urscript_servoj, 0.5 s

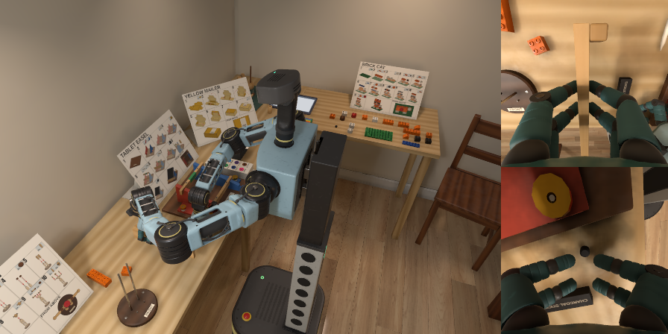R joints 67 -5 -102 80 68 -78 -73, 345 111 13, 0 -1 -100, -96 29 0, 20, tips 19 -18 109, 19 18 109, -19 18 109, -19 -18 109. L joints 91 61 -105 104 87 -76 131, 465 284 121, 0 0 -100, -4 -100 0, 5, tips 19 10 130, 19 -11 131, -19 -10 131, -19 11 130. Torso joints 714. Base. Camera -183 991 1212, 26 -73 -64, -94 -35 1
servoj([1.1672, -0.0900, -1.7744, 1.3977, 1.1919, -1.3563, -1.2743]) # right
rq_move(209) # right
set_thumb([0.019, -0.018, 0.109]) # right
set_index([0.019, 0.018, 0.109]) # right
set_middle([-0.019, 0.018, 0.109]) # right
set_ring([-0.019, -0.018, 0.109]) # right
servoj([1.5833, 1.0702, -1.8256, 1.8151, 1.5108, -1.3274, 2.2862]) # left
rq_move(244) # left
set_thumb([0.019, 0.010, 0.130]) # left
set_index([0.019, -0.011, 0.131]) # left
set_middle([-0.019, -0.010, 0.131]) # left
set_ring([-0.019, 0.011, 0.130]) # left
set_torso([0.714])
set_base([0.000, 0.000, 0.0000])

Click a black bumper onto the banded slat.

servoj([1.1412, -0.0964, -1.7937, 1.3693, 1.1701, -1.3266, -1.2809]) # right
rq_move(214) # right
set_thumb([0.019, -0.016, 0.109]) # right
set_index([0.019, 0.016, 0.109]) # right
set_middle([-0.019, 0.016, 0.109]) # right
set_ring([-0.019, -0.016, 0.109]) # right
servoj([1.5838, 1.0695, -1.8253, 1.8141, 1.5127, -1.3291, 2.2855]) # left
rq_move(255) # left
set_thumb([0.019, -0.018, 0.112]) # left
set_index([0.019, 0.029, 0.099]) # left
set_middle([-0.019, 0.031, 0.098]) # left
set_ring([-0.019, -0.029, 0.099]) # left
set_base([0.000, 0.000, 0.0003])
